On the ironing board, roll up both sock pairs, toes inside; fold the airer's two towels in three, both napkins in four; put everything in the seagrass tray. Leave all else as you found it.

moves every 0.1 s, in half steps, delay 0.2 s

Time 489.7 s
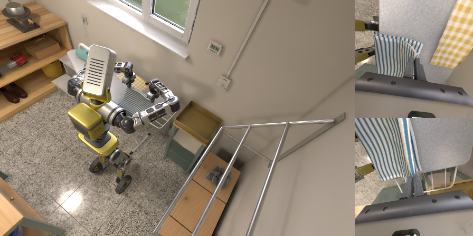C554 R505805499501600501555498584004e537732437 L454805532501600502553498585004e384769536

R488428472503500498500 L489428474503502498500e489422508
R489426474503502498500e497482482 L490426475503500498500e492422503
R490428475503502498500e497468468 L491426477503500498500e494424499
R492426474505500497500 L493426476503502498500e494422495
R493424476505500497500 L492424479505502497500e490420490
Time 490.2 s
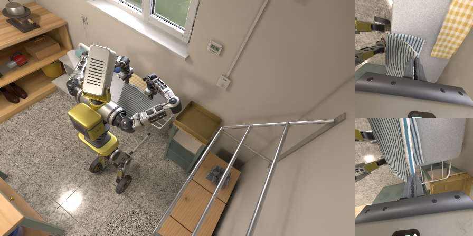C554 R502786491503600505555494583004e538723428 L451786525504600506555493583004e381749538

R492422479505500497500 L492422479505500497500e491418484
R493422480505500497500 L493422480505500497500e491420480
R493420480505500497500 L495420479505500497500e489418474
R493420480507500495500 L493420480507500495500e487424470
R495420482507500495500 L495420482507500495500e486426466
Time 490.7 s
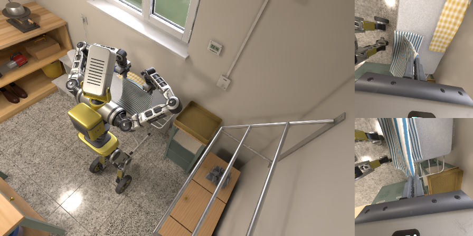C554 R500765485506599510555488583004e536713420 L449765519507599510555488583004e378728535

R494420485507500495500 L494420485507500495500e484426460
R494422485505500497500 L495422486507500495500e485430457
R495424486507500495500 L494424485507500495500e485436454
R495426486507500495500 L495426486507500495500e486440451
R494428487505500497500 L495428486505500497500e486444449
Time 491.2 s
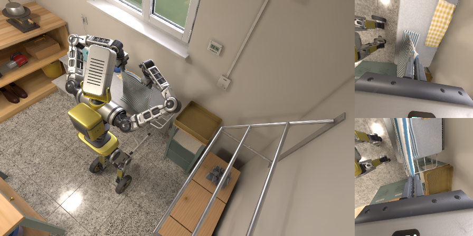C554 R498744481510598516554481582004e533706414 L448744515511598516554481582004e374708526

R495432489504500495500 L496430488505500497500e491454455
R496436491505500497500 L495434489506500498500
R496438491505500497500 L496438491506500498500
R496440491505500497500 L496440491505500497500
R496444491505500497500 L496446491505500497500
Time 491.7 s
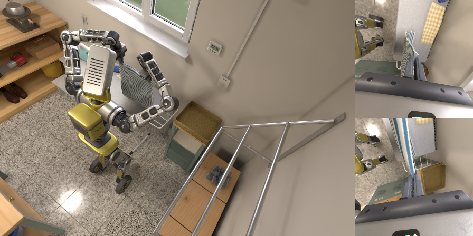C554 R497726477513597521554476581004e528699411 L446726511513597521554475581004e372695514

R497466495 L497466495
R499488498 L499488498
hold
hold
hold
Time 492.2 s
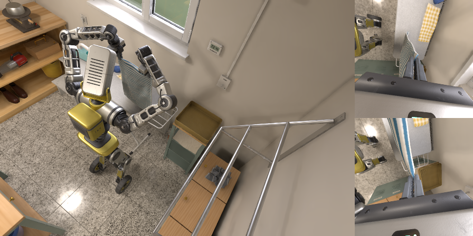C554 R496716476515596523553473580004e525696410 L446716510515596523553472580004e372692510

hold
hold
hold
hold
hold
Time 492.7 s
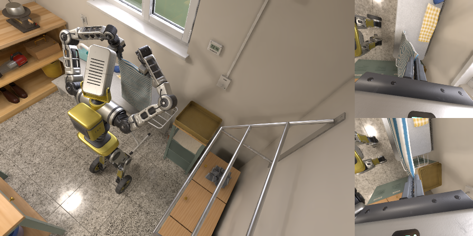C554 R496716476515596523553473580004e525696410 L446716510515596523553472580004e372692510

hold
hold
hold
hold
hold
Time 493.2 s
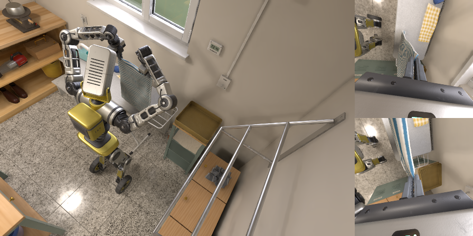C554 R496716476515596523553473580004e525696410 L446717510515596523553472580004e372692510

hold
hold
hold
hold
hold
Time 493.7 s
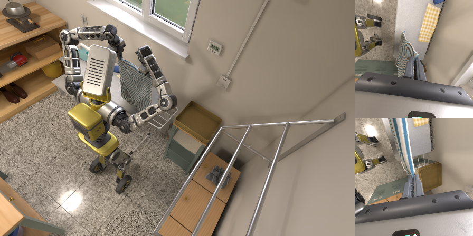C554 R496716476515596523553473580004e525696410 L446717510515596523553472580004e372692510

hold
hold
hold
hold
hold
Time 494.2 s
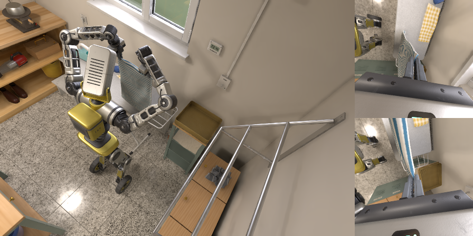C554 R496716476515596523553473580004e525696410 L446717510515596523553472580004e372692510

hold
hold
R497482492503502498500 L495482493502500499500
R492466486 L491466487503500498500
R487460482505500497500 L487460482505500497500
R487466485 L489466481505500497500
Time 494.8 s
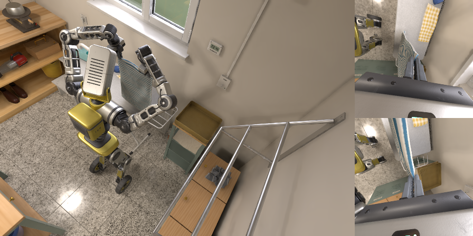C554 R496714475516596524554471579004e524696410 L445714509515596524553472580004e372692510

R491476487 L492476486
R493484490 L493484490
L497492495
R499498498502500499500
R500500500 L500500500
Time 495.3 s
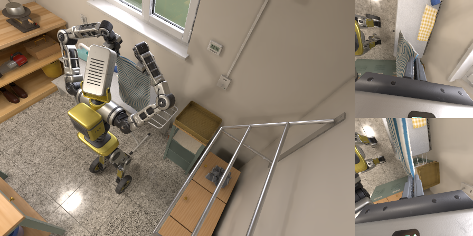C554 R494707472517595525553470579004e521693409 L443707505517595526553469579004e371689506

hold
hold
hold
hold
hold
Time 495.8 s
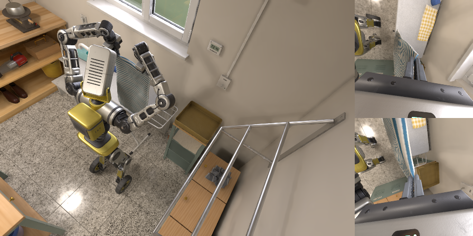C554 R493707471517595526553469579004e521693408 L443707505517595526552469579004e371689506

hold
hold
hold
hold
hold
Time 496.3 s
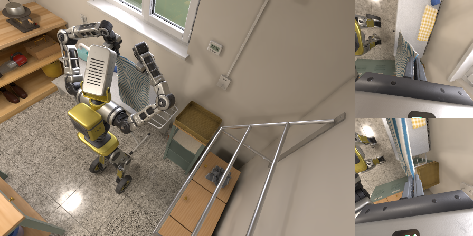C554 R493707471517595526553469579004e521693408 L443707505517595526552469579004e371689506

hold
hold
hold
hold
hold
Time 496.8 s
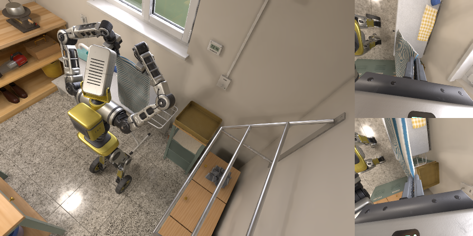C554 R493707471517595526553469579004e521693408 L443707505517595526552469579004e371689506

hold
hold
hold
hold
hold
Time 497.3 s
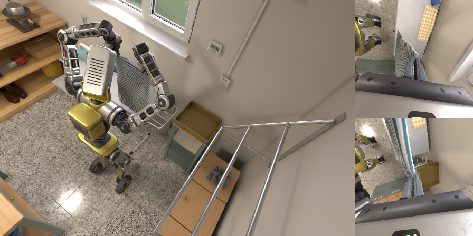C554 R493707471517595526553469579004e521693408 L443707505517595526552469579004e371689506

hold
hold
hold
hold
hold
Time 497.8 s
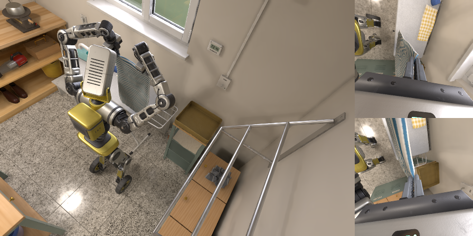C554 R493707471517595526553469579004e521693408 L443707505517595526552469579004e371689506

hold
hold
hold
hold
hold
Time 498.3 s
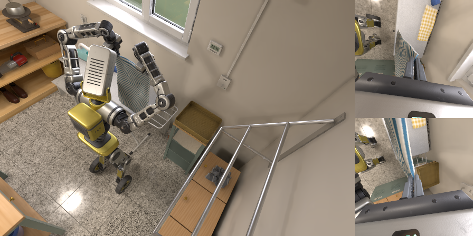C554 R493707471517595526553469579004e521693408 L443707505517595526552469579004e371689506

hold
hold
hold
hold
hold
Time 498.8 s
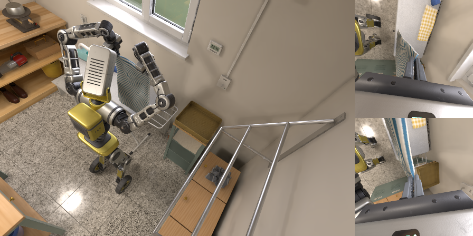C554 R493707471517595526553469579004e521693408 L443707505517595526552469579004e371689506

hold
hold
hold
hold
hold
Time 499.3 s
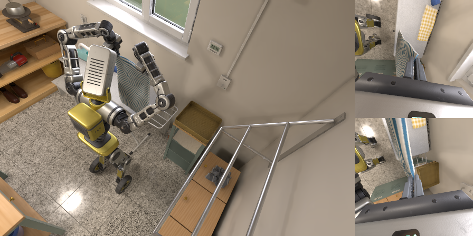C554 R493707471517595526553469579004e521693408 L443707505517595526552469579004e371689506

hold
hold
hold
R503508505 L503508505
R508518511 L509518513
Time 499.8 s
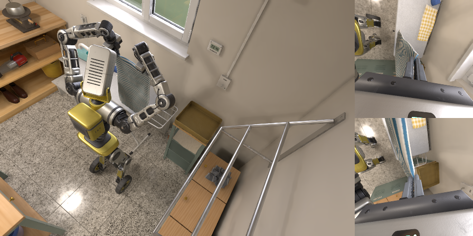C554 R493707471517595526553469579004e521693408 L443707505517595526552469579004e371689506

R516524523e505506504 L516524523
R522526531 L522526531
R529530541 L527530542502502499500
R533534550502500499500 L533534550
R536538555503500498500 L536538555502500499500
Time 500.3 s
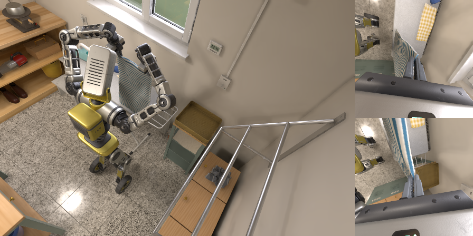C554 R497712477517595526553469579004e523694409 L446713511517595526553469579004e373691509

R538542559 L540542557503500498500
R545550564503500498500 L545548564
R549556570503500498500e513522532 L548556572503500498500e526520523
R546560566503500498500e512520528 L544560567503500498500
R537558557505500497500 L537558557505500497500
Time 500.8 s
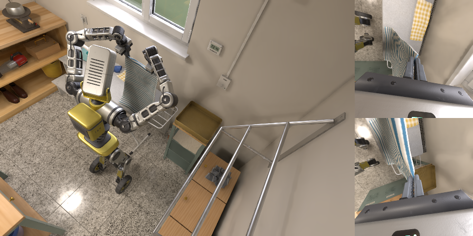C554 R507724492518594527552467579004e527700417 L457724526518595527553467578004e378696515

R532556549505500497500 L533556548505500497500
R531556544505500497500 L531556544505500497500
R531556544505500497500 L531556544505500497500
R531556544505500497500 L529556545505500497500
R529556545 L529556545505500497500
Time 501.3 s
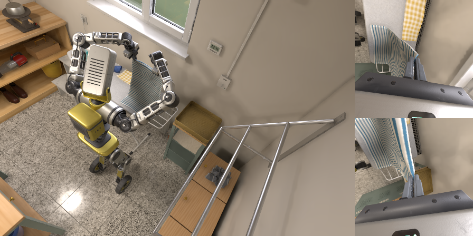C554 R517740507520593530552463577004e530706424 L466740541520593530552463577004e384702521

R529556545505500497500 L529556545
R531556544505500497500 L531556544505500497500
R531556544505500497500 L531554544
R531556544505500497500 L531554544505500497500
R530556543505500497500 L529556545505500497500
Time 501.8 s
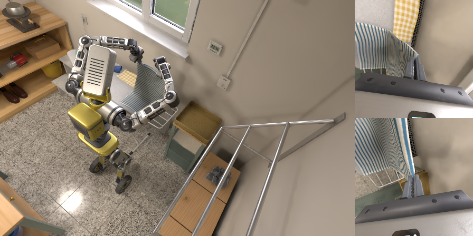C554 R525755519523591533551460576004e532713431 L474755553522591534551459576004e390709526

R530556543505500497500 L530556543505500497500
R528554544505500497500e495524528 L530556543505500497500
R531556544505500497500 L531556544505500497500
R528554544506500498500 L528556544505500497500
R528554539 L526554540505500497500
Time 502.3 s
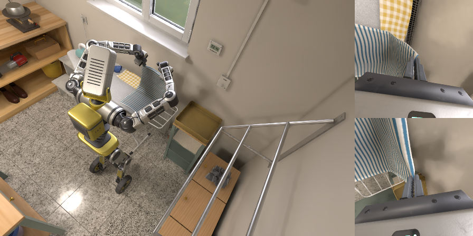C554 R533770531525589537550455574004e532721438 L482770565524590537550456574004e397718529

R524552534503500498500 L525552536
R522550531505500497500 L522548531502500496500
R521550530 L521548530503500498500
R521550530503500498500 L519548528503500498500
R518548529 L519548528503500498500
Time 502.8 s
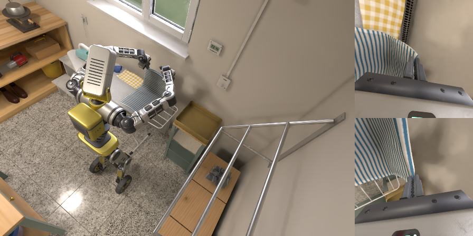C554 R540784540526588540549452573004e530729446 L489784575527588540549452573004e405728531

R517542525503500498500 L516544526
R514534520 L512536521
R510528515 L511528516502500499500
R508524514 L509522513
R506514508 L505514507502500499500
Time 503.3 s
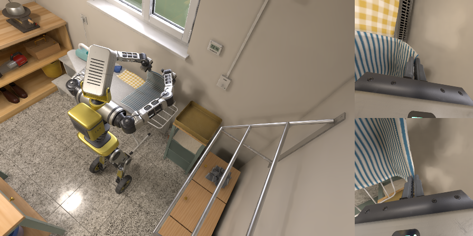C554 R544795547528587541548450572004e528738452 L493795581527587541548451572004e412737530

hold
L500500500
hold
hold
hold
hold
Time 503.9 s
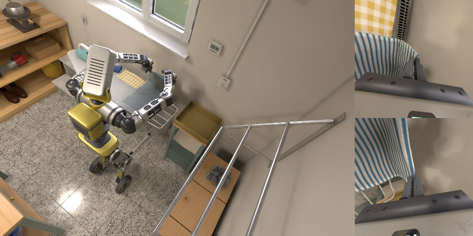C554 R545798548528587542548450572004e527740454 L494798582528586542548450572004e414739530

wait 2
R486502480498500501500 L486502480498500501500
R471504459497500502500 L471504459497500502500e462470512
R465508446497500502500 L463506448495500503500e459466511
R463512448495500503500 L465512446493500505500
R467520450493500505500 L464520449493500505500
R466524451492500506500e514488475 L466524451493500505500
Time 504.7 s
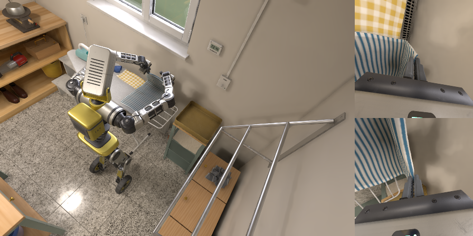C554 R540799541527588540549452573004e531737448 L489799575527588540549452573004e408735532

R466530451492500506500 L466528451493500505500
R467534452493500505500 L468534451492500506500
R471538455493500505500 L472540456492500506500
R473544458493500505500 L474542460493500505500
R476546463493500505500 L475542464493500505500
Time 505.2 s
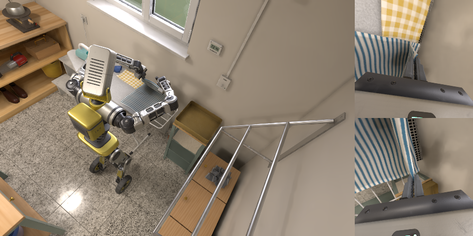C554 R531805528523591535551458576004e535735442 L480805562523591535551458575004e400732534

R477546467492500506500 L477542467493500505500
R482546474492500506500 L482542474492500506500
R485546479493500505500 L485540479492500506500
R487544482493500505500 L489538484493500505500
R489540484493500505500 L490534485493500505500
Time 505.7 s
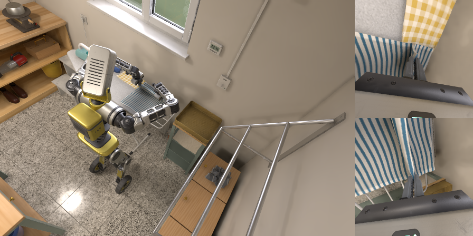C554 R525817519519594529552466578004e537739440 L474817553519594529552465578004e398735535

R492536489493500505500 L492530489493500505500
R494532492493500505500 L495526493493500505500e507512500
R497526495493500505500 L497524495493500505500e509508499
R498520497493500505500 L498518497492500503500
R499512498 L500510497
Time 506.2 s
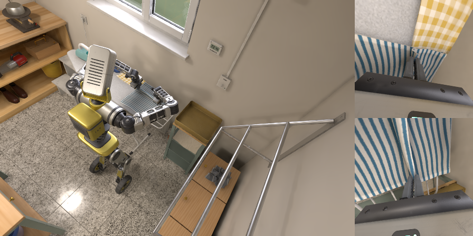C554 R522828515515596523553472580004e537744441 L472825549515596523554472580004e399740535

L500504497498500501500
hold
R499500498
hold
R500500500500500497500 L498500501502500499500
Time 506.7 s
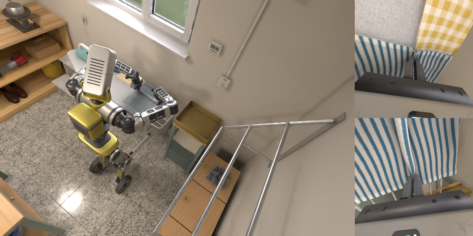C554 R522830514513597521554475581004e537746442 L472828549513597520554476581004e400741535

R499498496509500491500 L496498498510500493500e483500504
R495494493518500487500 L494498492520500486500e476508507
R494492492522500487500e507484483 L494498485523500484500e465530512
R494492492521500485500e503488493 L496498483521502485500e446580513
R493496490520500486500e508498487 L495498489520502486500e441606510
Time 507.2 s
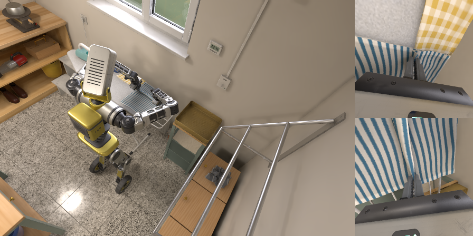C554 R522830514518595527552467579004e538745440 L471828548518595527553468579004e397741536

R493498490516500489510e508506487 L490500497518498487510e448600499
R493500490511500495500e506504491 L492498496e469568495
R492500489503500498516 L491500491503498498507e485532496
R491500487500500500500 L492500489e489516498
R490498485 L490500485e490516497
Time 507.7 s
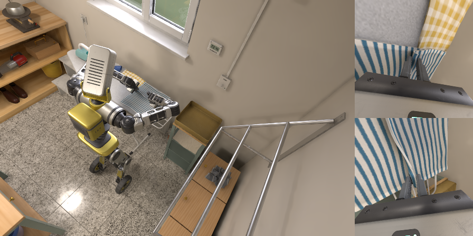C554 R520829511528587542548450572014e539744437 L469827545528587541548450572014e385762537

R489496484497500502500 L487500482497500502500e490516497
R488496479493500505504 L486500480493500505504e493512497
R487496478489500508500 L485498479489500508500e497502500
R483494475485500510500 L486494476485500510500e501492502
R479488470480500514500 L481488469480500514500
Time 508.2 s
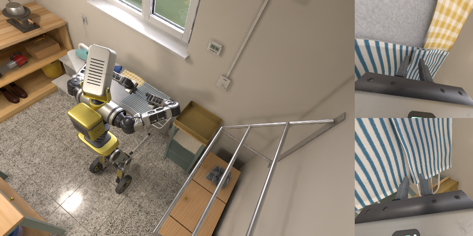C554 R517828507526588540549452573026e540743435 L466827541526588539549453573026e383767537

R477482467478500513503 L479484466479502515503
R477486470482500510500 L477488467484502511500
R475492471489500508500 L477494470489500508500
R472494466490500507500 L472498463490498507500
R467494460490500507500 L469496456492500506500
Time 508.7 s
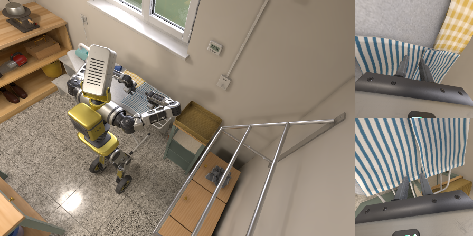C554 R512825499517595525553470579029e540739434 L461824533517595525553470579029e382764537

R462496453490500507500 L466498451492500506500
R460498450492500506503 L462500449490500507503
R458502451492500506500e500494497 L462504446490500507500e484524494
R460508453490500507500e498496501 L462510446490500507504e482552485
R463516455490500507500 L465518454492500506500e482564481
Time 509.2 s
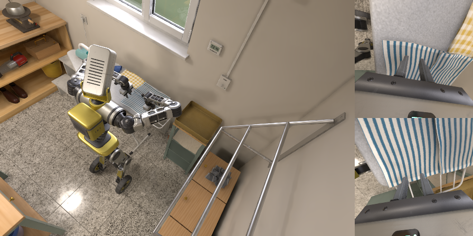C554 R503824488511598517554480581032e541738432 L453824521511598517554480581029e379765537

R469522463490500507500 L471524462492500506500e485556481
R480528475492500506500 L482528474492500506500e492536486
R488528486492500506500 L490528485492500506500
R495518493 L495518493
R499506498 L498508497497500502500
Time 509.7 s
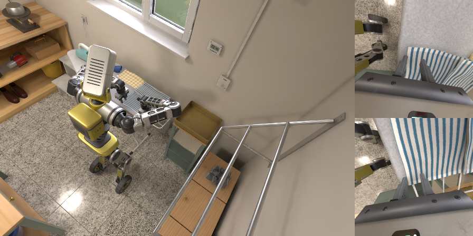C554 R494828477506599509555490583032e541739433 L444828510506599509555489583033e375778533

hold
hold
R497506500500502500500 L500504500500496500500
R495510496500504500500 L496510498500494500500e494518492
R492514496498504501500 L493514497500494500500e492530486
